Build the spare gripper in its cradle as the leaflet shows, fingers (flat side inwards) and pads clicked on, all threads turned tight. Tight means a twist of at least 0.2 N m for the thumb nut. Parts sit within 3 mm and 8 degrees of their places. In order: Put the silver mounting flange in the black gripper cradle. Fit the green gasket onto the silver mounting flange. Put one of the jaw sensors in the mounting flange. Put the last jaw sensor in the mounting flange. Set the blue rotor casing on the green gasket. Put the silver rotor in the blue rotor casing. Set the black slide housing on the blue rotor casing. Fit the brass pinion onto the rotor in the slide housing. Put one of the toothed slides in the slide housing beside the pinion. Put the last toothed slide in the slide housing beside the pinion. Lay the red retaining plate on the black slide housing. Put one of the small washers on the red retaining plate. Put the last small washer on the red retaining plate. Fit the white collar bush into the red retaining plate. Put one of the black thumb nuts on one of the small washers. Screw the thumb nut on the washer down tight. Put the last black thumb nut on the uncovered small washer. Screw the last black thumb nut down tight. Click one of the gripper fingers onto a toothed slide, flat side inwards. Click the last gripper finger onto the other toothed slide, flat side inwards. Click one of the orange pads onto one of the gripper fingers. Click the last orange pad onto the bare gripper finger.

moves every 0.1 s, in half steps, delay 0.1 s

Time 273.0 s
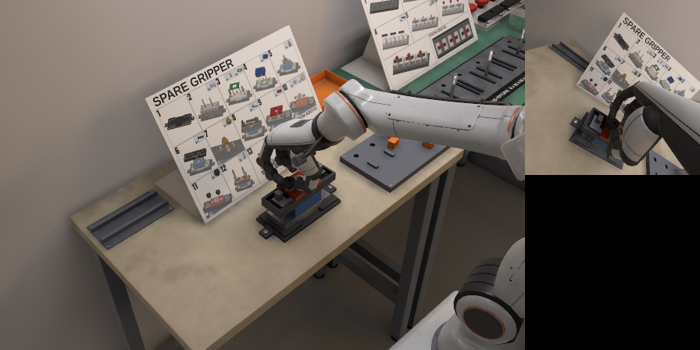C542 R505711478499600501433499574006t517546655i532585657m509563598r486559588l470558579e612632395

Rt508506497i495494497
Rt506507497m500500501
Rt502498500i498502500
Rt501495500i500505500
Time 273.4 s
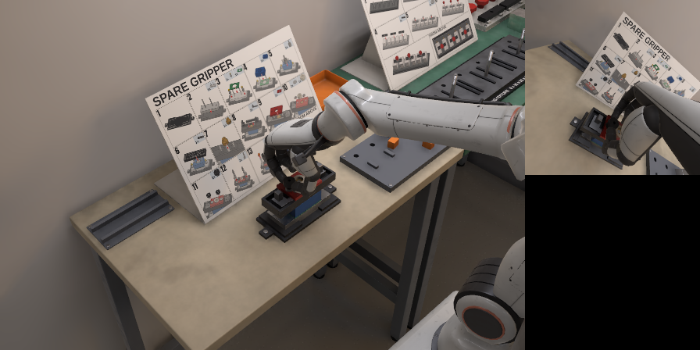C542 R505711479499600501433499574008t524545654i525586657m509563599r486559588l470558579e612632395

Rt500495500i501505500
Rt495497500i505503500
Rt489501500i511499500
Rt485505500i513495500
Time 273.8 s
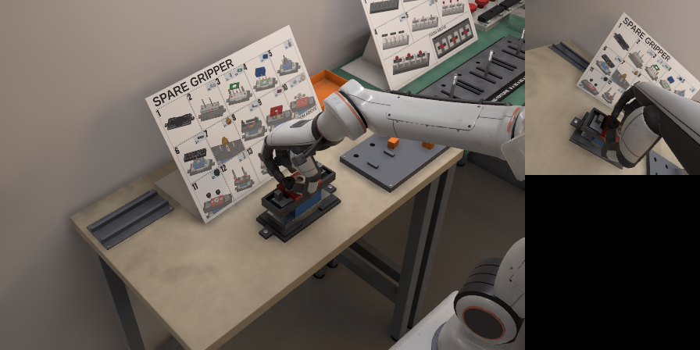C542 R505711478499600501433499574015t522540654i528591657m509563599r486559588l470558579e612632395

Rt488507500i510494500
Rt495507499i504493499
Rt502508499i498492498
Rt506509498i495491497
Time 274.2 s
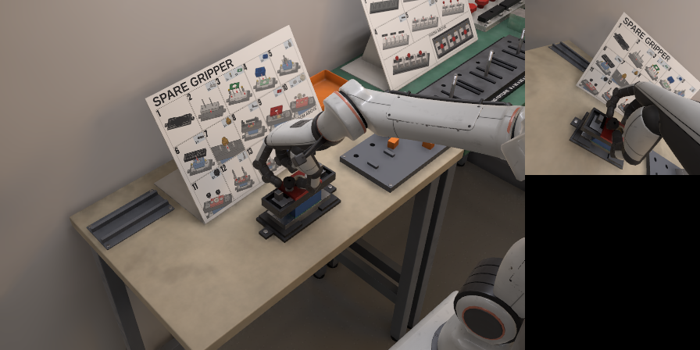C542 R505711478499600501433499574004t508547654i540583656m509563599r486559588l470558579e612632395

Rt507506499
Ri496495498
Rt507504499i496496498
Rt508504498i495496497
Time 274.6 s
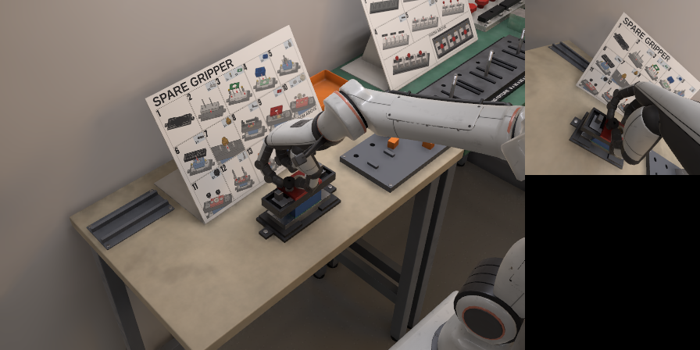C542 R505711478499600501433499574001t512549654i537581656m509563599r486559588l470558579e612632395

Rt509503497i494497497
Rt510504497i494496497
Rt509505497i494496497
Rt508505497i495495497
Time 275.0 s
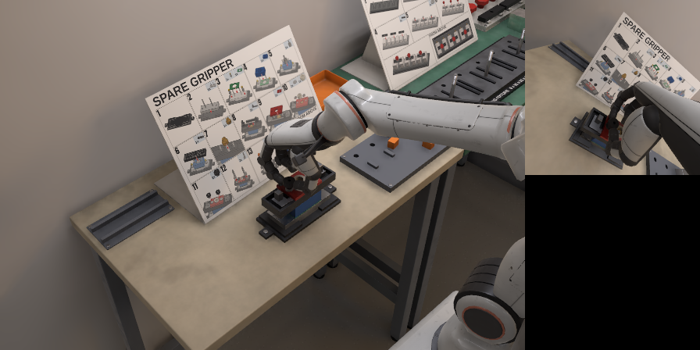C542 R505711478499600501433499574006t519546654i531584657m509563599r486559588l470558579e612632395

Rt507506497
Rt503498500i497501500
Rt502495500i499504500
Rt501494500i500506500
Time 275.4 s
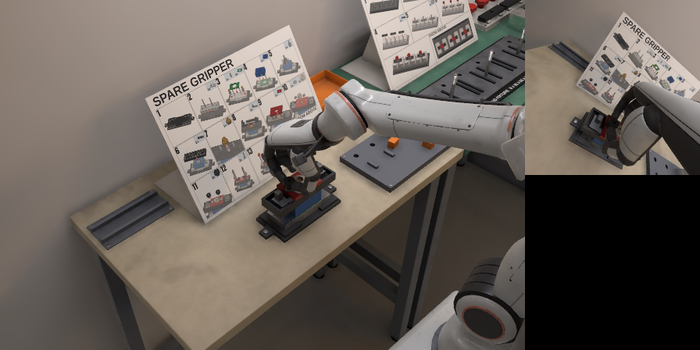C542 R505711478499600501433499574009t524544654i525586657m509563599r486559588l470558579e612632395

Rt497496500i503504500
Rt491500500i509501500
Rt486504500i513496500
Rt486506500i512494500
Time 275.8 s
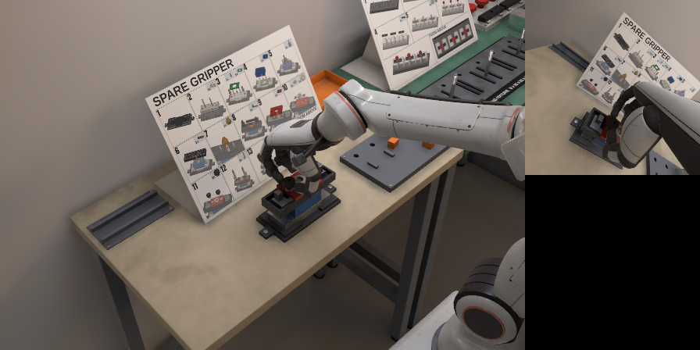C542 R505711478499600501433499574015t519540654i532591657m509563599r486559588l470558579e612632395

Rt492507500i506494500
Rt500508500i500493499
Rt506509499i496491498
Rt506509498i495491497
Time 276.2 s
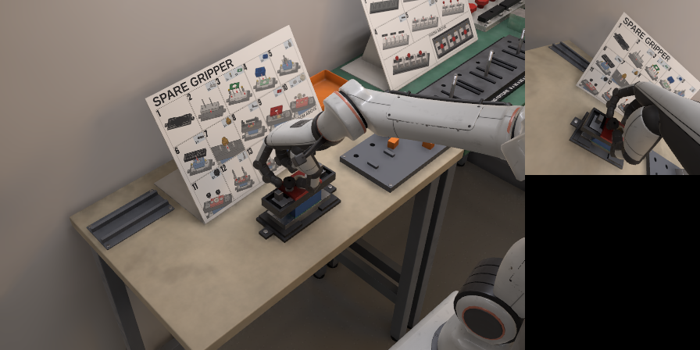C542 R505711478499600501433499574004t508547654i540583656m509563599r486559588l470558579e612632395

Rt506505498i496495498
Rt506504498
Rt507503498i495497497
Rt508503498i494497497
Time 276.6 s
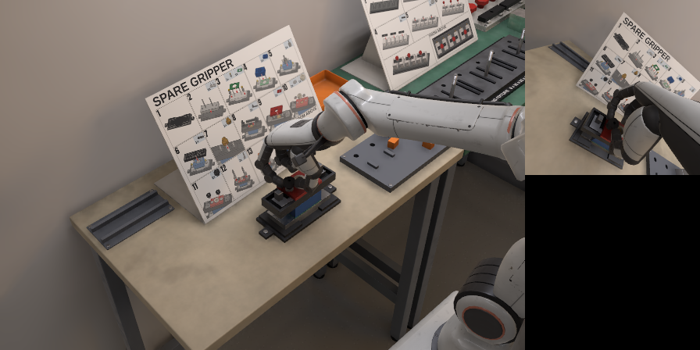C542 R505711478499600501433499574001t512549654i537581656m509563599r486559588l470558579e612632395

Rt510503497i494497497
Rt509504497i494496497
Rt509505497i495495497
Rt508506498i496495498
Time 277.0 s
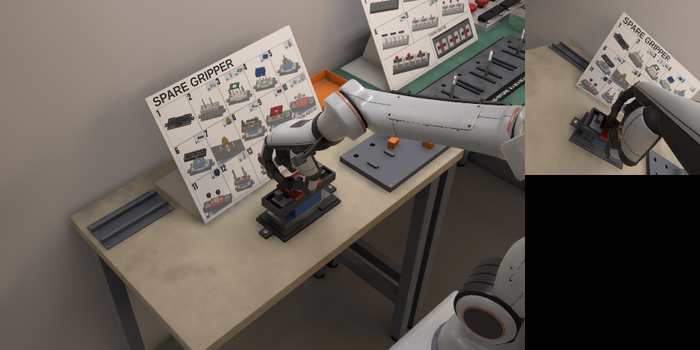C542 R505711478499600501433499574007t519546654i529585656m509563599r486559588l470558579e612632395

hold
Rt502497500i498503500
Rt501494500i499506500
Rt499495500i501505500
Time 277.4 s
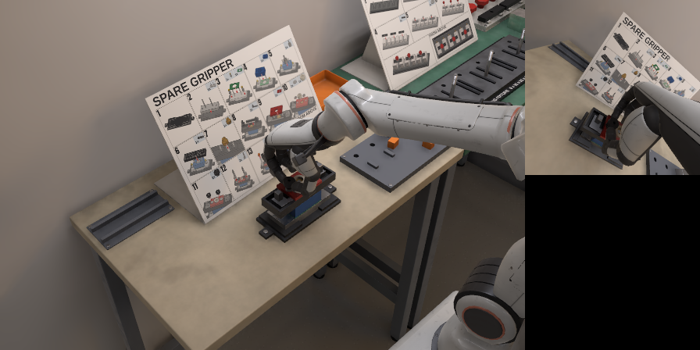C542 R505711478499600501433499574010t524544654i525587657m509563599r486559588l470558579e612632395

Rt494497500i507502500
Rt488502500i512498500
Rt485505500i513495500
Rt490507500i509494500
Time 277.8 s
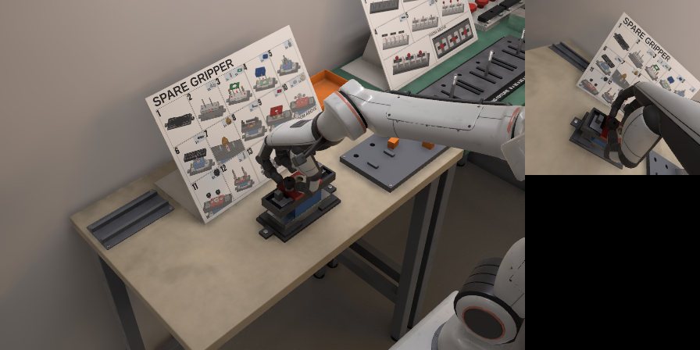C542 R505711478499600501433499574015t518540654i532590657m509563599r486559588l470558579e612632395

Rt497507499i502493499
R502500500t504509499i497492498
Rt506509498i495491497
Rt506506499i496494498
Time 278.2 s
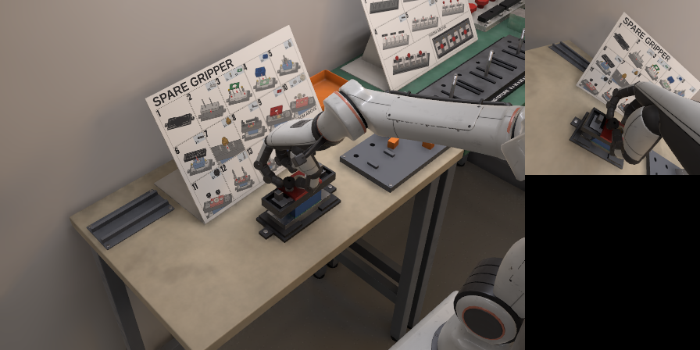C542 R505711478499600501433499574001t510550654i539581656m509563599r486559588l470558579e612632395

Rt506504499i496496498
Rt507503498
Rt508503498i495497497
Rt508503497i494497497
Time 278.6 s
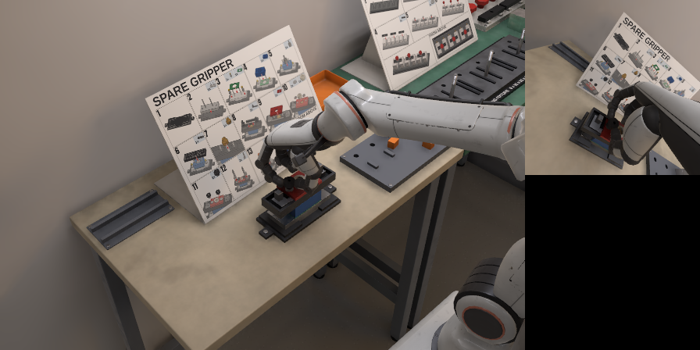C542 R505711478499600501433499574002t513549654i536582656m509563599r486559588l470558579e612632395

Rt509504497i493496497
Rt509504497i494496497
Rt509505498i496495498
Ri497494498
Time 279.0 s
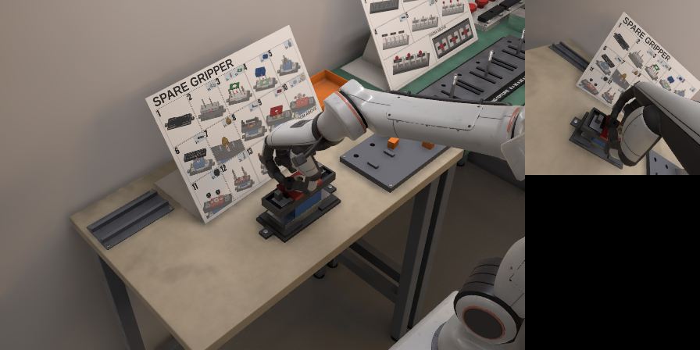C542 R505711478499600501433499574007t521545654i528585656m509563599r486559588l470558579e612632395

Rt503498500i498502500
Rt501495500i499505500
Rt500495500i500505500
Rt496496500i504503500
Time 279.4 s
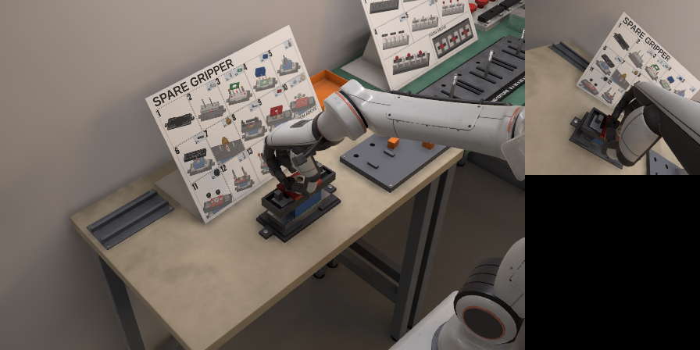C542 R505711478499600501433499574012t524542654i525589657m509563599r486559588l470558579e612632395

Rt490500500i510499500
Rt486504500i514496500
Rt487506500i512494500
Rt494507499i505494499
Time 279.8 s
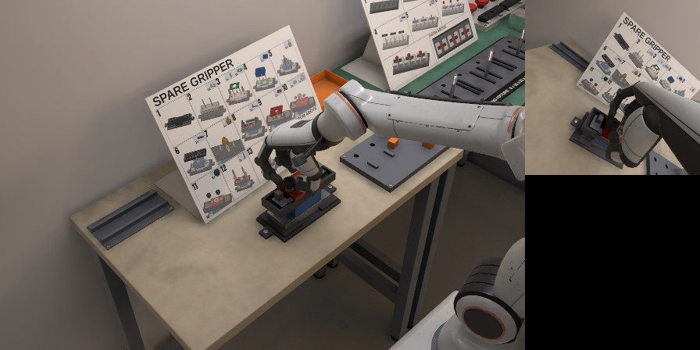C542 R505711478499600501433499574012t512542654i538588657m509563599r486559588l470558579e612632395

Rt501508499i498492498
Rt506509498i495491497
Rt507507499i495493498
hold
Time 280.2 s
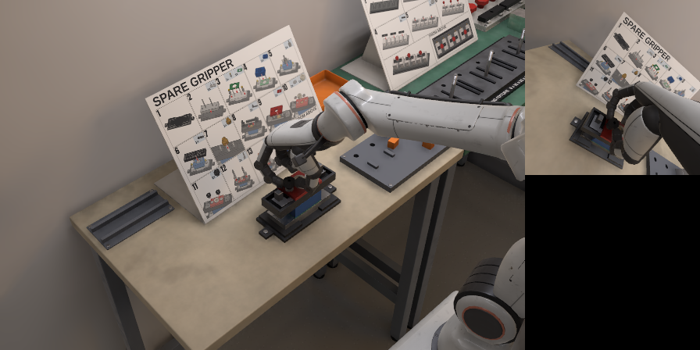C542 R505711478499600501433499574000t511550653i538580656m509563599r486559588l470558579e612632395

Rt506503499i496496498
Rt507503498i495496497
Rt508503498i494497497
Rt509503498i494497497
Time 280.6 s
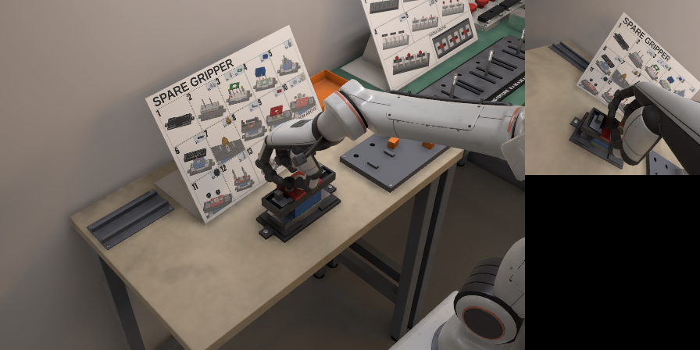C542 R505711478499600501433499574002t513549654i536582656m509563599r486559588l470558579e612632395

Rt509504498i494496498
Rt509505498i495495498
Rt508506497i496494497
Rt504498500i497501500
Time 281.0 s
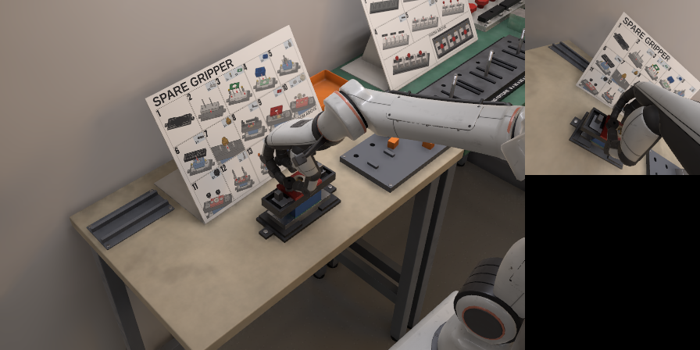C542 R505711478499600501433499574007t521545654i527585657m509563599r486559588l470558579e612632395

Rt502496500i499504500
Rt501494500i500505500
Rt498496500i502504500
Rt492499500i507501500
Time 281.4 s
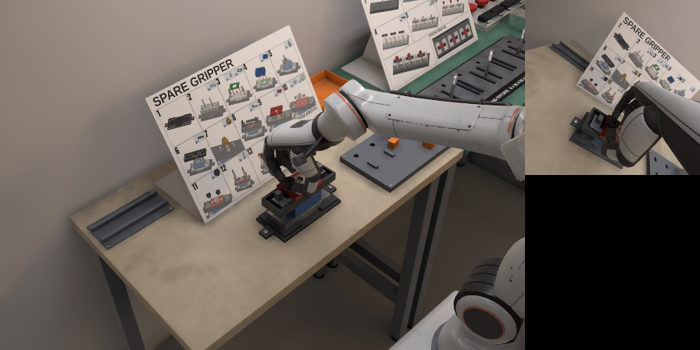C542 R505711478499600501433499574014t524541654i525590657m509563599r486559588l470558579e612632395

Rt487503500i512497500
Rt486506500i513494500
Rt491506500i508494500
Rt499507499i502493498
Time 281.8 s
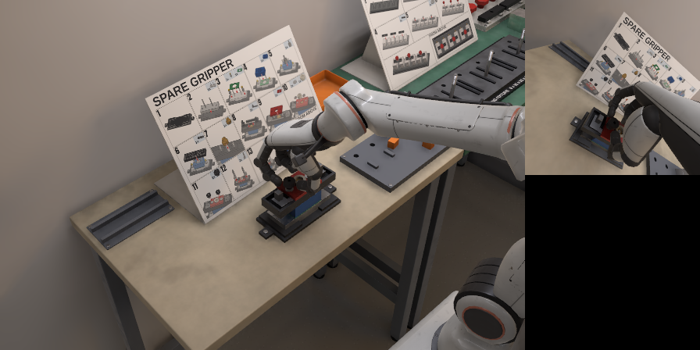C542 R505711478499600501433499574009t510544654i539586657m509563599r486559588l470558579e612632395

Rt504509498i496492497
Rt506509498i495491497
Rt506505499i496495498
Rt506504499i496496498
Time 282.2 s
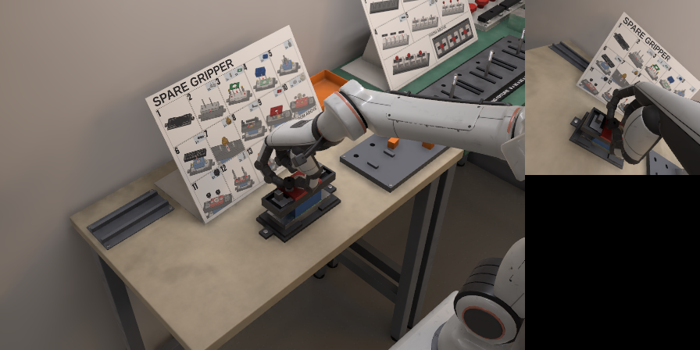C542 R505711478499600501433499574000t511550654i538580656m509563599r486559588l470558579e612632395

Rt507503499i496496498
Rt508503498i495497497
Rt509503498i494497498
Rt510504497i494496497
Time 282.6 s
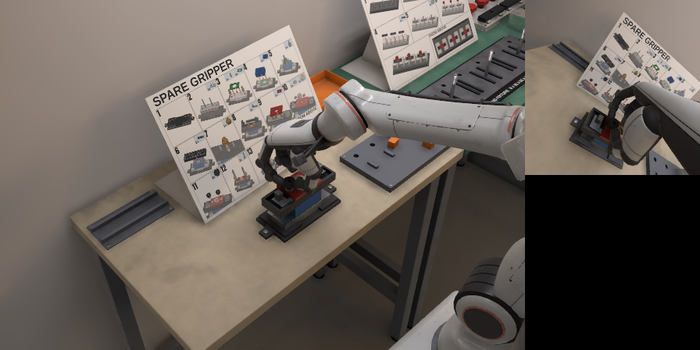C542 R505711478499600501433499574003t514548654i535582656m509563599r486559588l470558579e612632395

Rt509504497i494495497
Rt508505497i495495497
Rt507506498
Rt502498500i498502500
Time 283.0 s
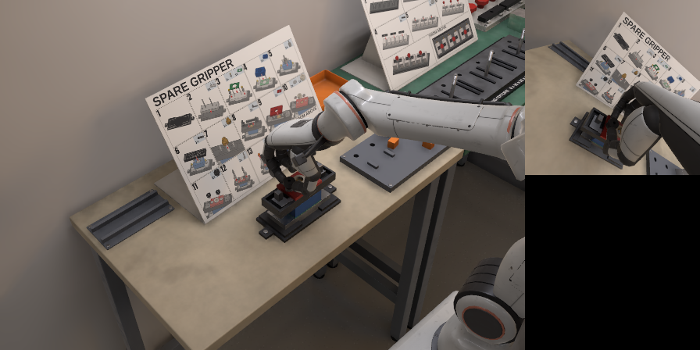C542 R505711478499600501433499574008t522545654i527585656m509563599r486559588l470558579e612632395

Rt501495500i500505500
Rt499495500i501505500
Rt495497500i506503500
Rt489501500i511499500
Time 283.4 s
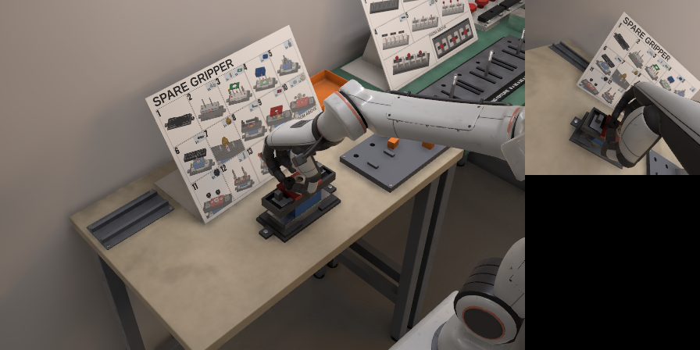C542 R505711478499600501433499574015t524540654i526590656m509563599r486559588l470558579e612632395

Rt485504500i513495500
Rt488506500i510494500
Rt496507500i504493500
Rt503509499i498492498
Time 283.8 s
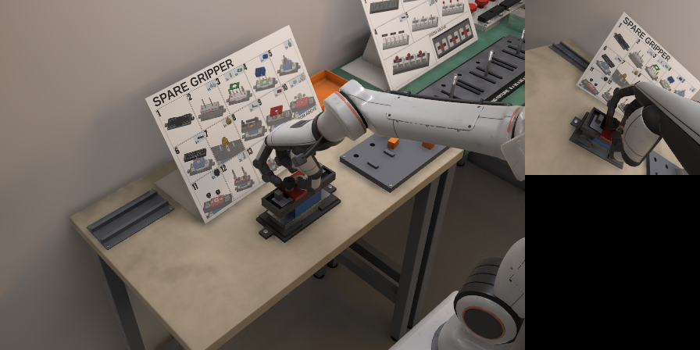C542 R505711478499600501433499574008t508545654i540585656m509563599r486559588l470558579e612632395

Rt506509498i495491497
Rt506506499i495494498
Rt506504499
Rt506503499i495496498
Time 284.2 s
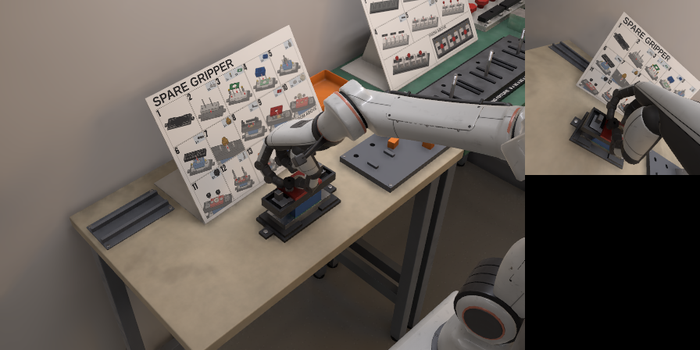C542 R505711478499600501433499574000t511550654i538581656m509563599r486559588l470558579e612632395

Rt507503498i495496497
Rt508503498i494497497
Rt509504497i494496497
Rt510504497i495496497
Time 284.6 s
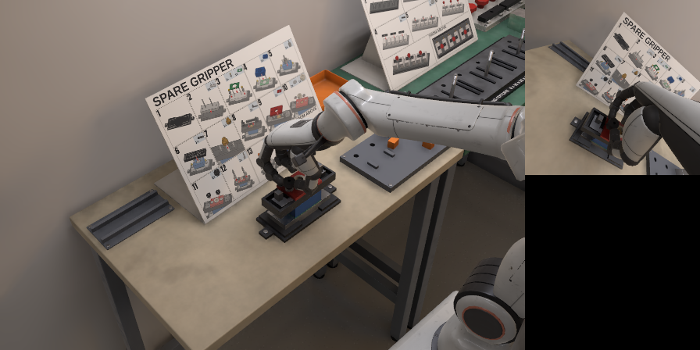C542 R505711478499600501433499574004t515548654i534583657m509563599r486559588l470558579e612632395

Rt509505497i495495497
Rt508506497
Rt503498500i497501500
Rt501496500i499504500
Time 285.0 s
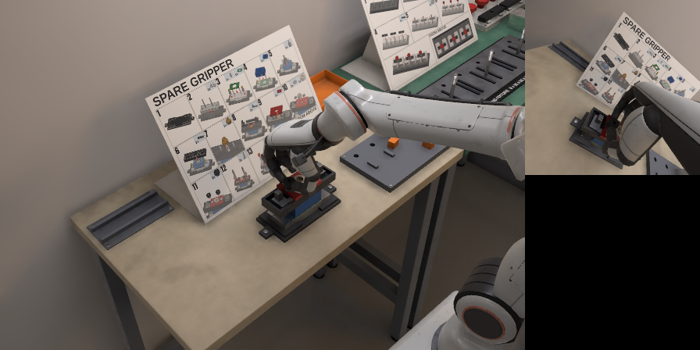C542 R505711478499600501433499574008t524545654i526586656m509563599r486559588l470558579e612632395

Rt500494500i500505500
Rt497496500i503504500
Rt491499500i508500500
Rt487504500i513496500
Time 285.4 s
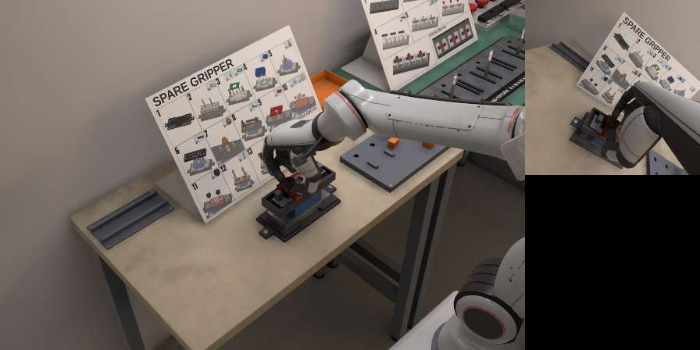C542 R505711478499600501433499574016t523540654i527591657m509563599r486559588l470558579e612632395

Rt487506500i513494500
Rt492507500i507494500
Rt500508500i500493499
Rt505509499i495491498
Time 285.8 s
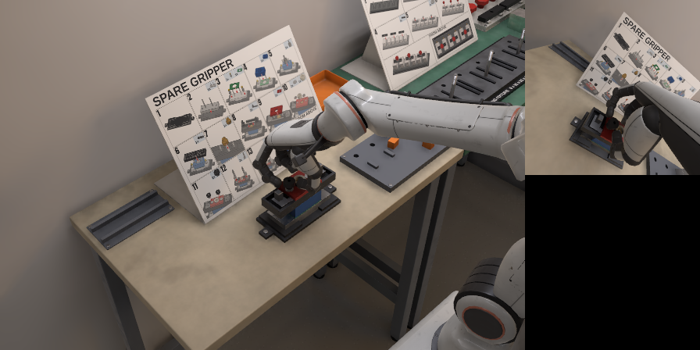C542 R505711478499600501433499574007t509545654i541585657m509563599r486559588l470558579e612632395

Rt506509498i495492497
Rt506505499i496495498
Rt506503498i496496497
Rt507503498i495496497
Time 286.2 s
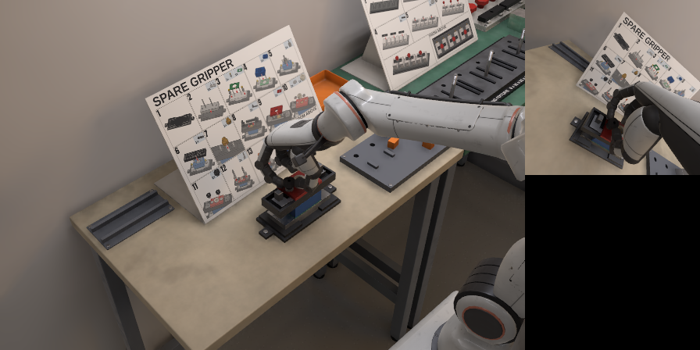C542 R505711478499600501433499574000t512550654i537581656m509563599r486559588l470558579e612632395

Rt508503498i494496497
Rt509503498i494496497
Rt510504497i495496497
Rt509505497i495495497
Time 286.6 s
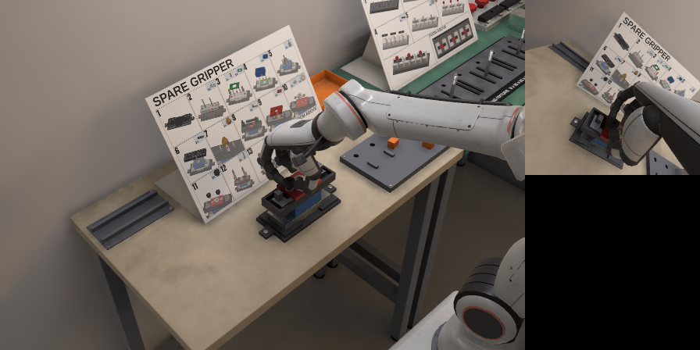C542 R505711478499600501433499574006t517546655i531584657m509563599r486559588l470558579e612632395

Rt508506497i496495497
Rt506506497
Rt502497500i498503500
Rt501494500i499505500
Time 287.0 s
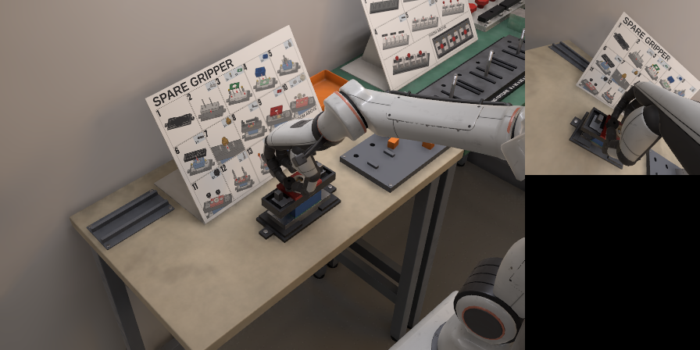C542 R505711478499600501433499574008t524545654i526586657m509563599r486559588l470558579e612632395

Rt499495500i501505500
Rt494497500i507502500
Rt488502500i512498500
Rt485505500i513495500
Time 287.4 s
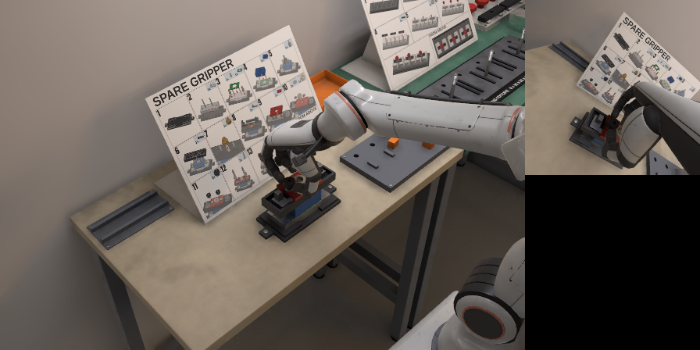C542 R505711478499600501433499574015t523540654i527591657m509563599r486559588l470558579e612632395

Rt489507500i509494500
Rt497507500i503493499
Rt504509499i497492498
Rt507509498i495491497
